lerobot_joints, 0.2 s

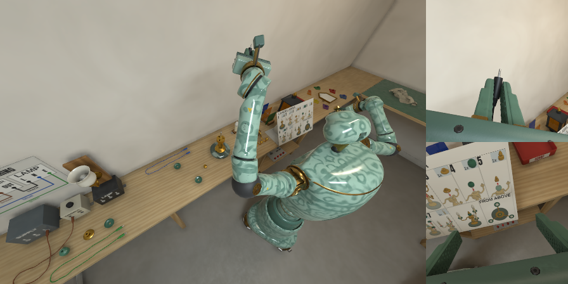R joints -41 58 83 120 119 -103 31, 337 -556 306, 64 1 -77, 1 -100 -1, 110. L joints 3 124 62 83 144 -55 5, 428 291 828, 85 -53 3, -51 -83 -24, 12. Torso joints 319. Base. Camera -29 667 1048, 56 -28 -78, -45 -89 -1
{"right_j1.pos": -41.0, "right_j2.pos": 58.5, "right_j3.pos": 82.6, "right_j4.pos": 120.3, "right_j5.pos": 118.8, "right_j6.pos": -103.0, "right_j7.pos": 31.0, "right_grip.pos": 100, "left_j1.pos": 2.6, "left_j2.pos": 123.6, "left_j3.pos": 62.4, "left_j4.pos": 83.2, "left_j5.pos": 143.8, "left_j6.pos": -55.0, "left_j7.pos": 4.7, "left_grip.pos": 11, "t1.pos": 319.1, "forward.pos": 0.0, "left.pos": 0.0, "turn_left.pos": 0.0}

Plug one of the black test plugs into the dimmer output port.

{"right_j1.pos": -40.9, "right_j2.pos": 58.5, "right_j3.pos": 82.5, "right_j4.pos": 120.2, "right_j5.pos": 118.8, "right_j6.pos": -102.9, "right_j7.pos": 30.9, "right_grip.pos": 100, "left_j1.pos": 2.5, "left_j2.pos": 123.7, "left_j3.pos": 62.4, "left_j4.pos": 83.2, "left_j5.pos": 143.7, "left_j6.pos": -54.8, "left_j7.pos": 4.7, "left_grip.pos": 0, "t1.pos": 319.1, "forward.pos": -2.0, "left.pos": 48.9, "turn_left.pos": -1.2}
